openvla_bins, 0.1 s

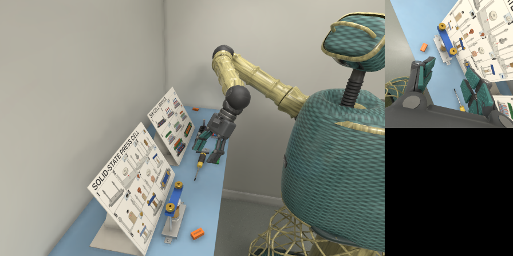R 47 92 885, -48 85 20, -62 -49 61, 69. Base. Camera 737, 3 -88 -47

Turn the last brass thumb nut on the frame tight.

done
